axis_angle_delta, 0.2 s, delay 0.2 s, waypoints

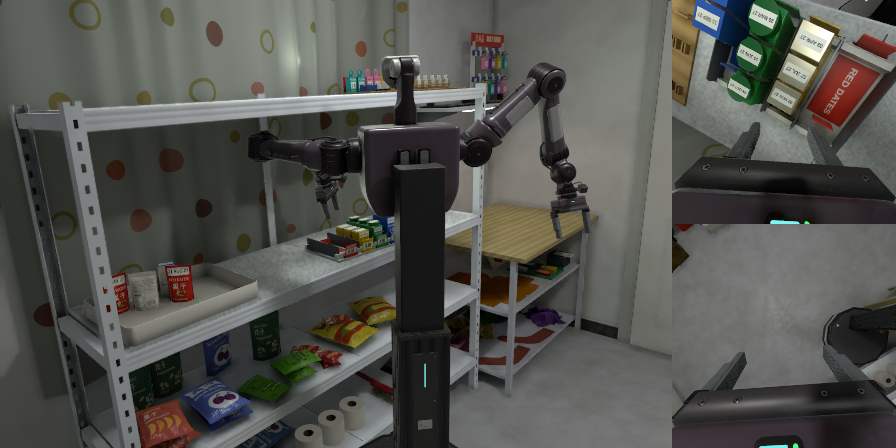R 72 -592 125, -29 -9 -95, -20 98 -4, 110. L 515 204 152, 19 -20 -96, -80 53 -27, 67. Base. Camera -1504 364 633, 96 -8 -26, -10 -99 -5

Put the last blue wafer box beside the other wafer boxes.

right position: 0.0 0.0 0.1; rotation: -0.97 -0.25 0.07 0.3
left position: -4.8 7.8 0.0; rotation: -0.08 0.08 0.99 17.8
base: 0.0 0.0 0.0
